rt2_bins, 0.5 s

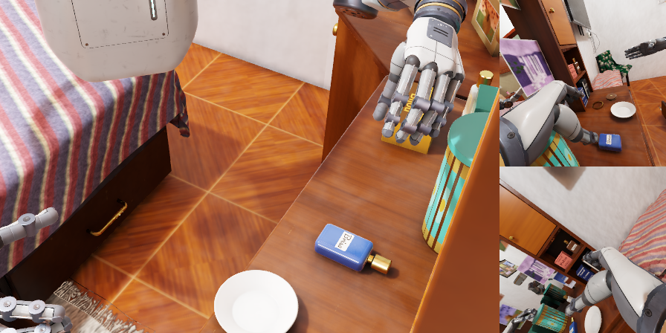R 552 -111 242, -3 100 2, 100 3 -2, 96, tips 15 -12 123, 21 106 124, 4 106 125, -13 107 122, -28 104 102. L 403 300 211, 32 -49 -81, -84 25 -48, 83, tips 15 3 124, 21 -95 127, 4 -96 125, -12 -97 121, -28 -98 106. Camera 927 -12 711, -69 17 -71, 24 97 0

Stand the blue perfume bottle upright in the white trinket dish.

0 128 128 128 128 128 128 0 128 128 128 128 128 128 128 128 128 128 128 128 128 128 128 143 107 89 194 144 101 45 128 124 128 128 128 128 128 130 128 128 130 128 128 129 128
